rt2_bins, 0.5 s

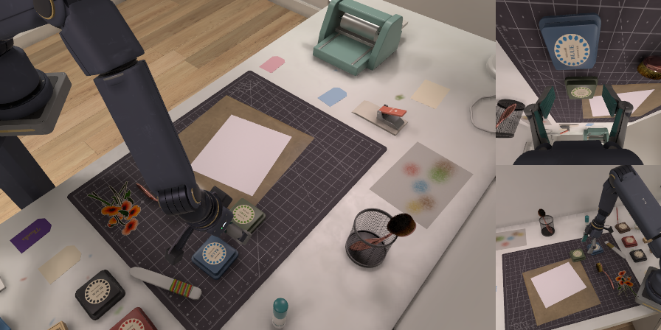R 517 -205 56, 25 29 -92, -76 65 0, 80. Camera 569 -582 728, -1 62 -78, 100 -3 -3

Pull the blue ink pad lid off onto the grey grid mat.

0 112 103 127 80 169 127 63
